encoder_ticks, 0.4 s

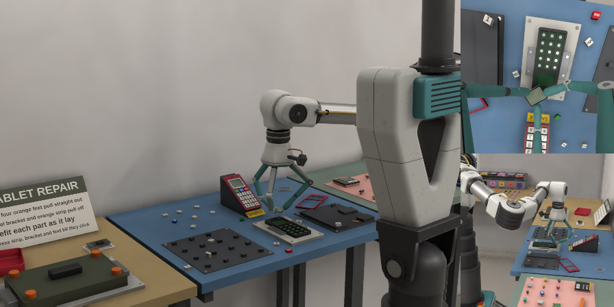R joints 66 40 -74 119 70 -97 11, 509 -114 14, 0 0 -100, 45 89 0, 29, tips 0 -21 167, 17 10 167, -18 11 168. Torso joints 323. Base. Camera -651 942 608, 76 -59 -26, -62 -79 -1
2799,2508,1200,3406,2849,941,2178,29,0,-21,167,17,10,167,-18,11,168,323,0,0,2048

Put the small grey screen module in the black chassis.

2748,2489,1220,3445,2813,913,2628,14,0,-18,166,16,9,166,-14,7,165,322,0,0,2048
